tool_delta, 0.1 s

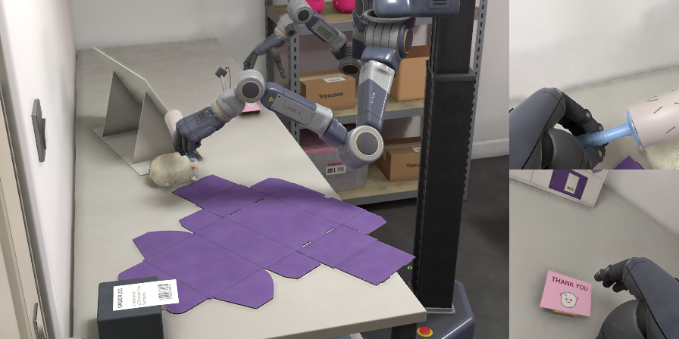R 15 666 2213, 0 100 0, -100 0 8, 96, tips 15 -12 123, 21 106 124, 4 106 125, -13 107 122, -28 104 102. L -189 661 1586, -28 91 31, 89 12 44, 0, tips 14 -42 122, 23 -50 124, 5 -46 120, -10 -43 56, -22 -42 51. Base. Camera 792, -1 41 91, 100 3 0

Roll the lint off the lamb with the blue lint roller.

R500500500500500500500 L494549493492499513500t505467482i493527484m500509494r500500500l501501501 B500500500
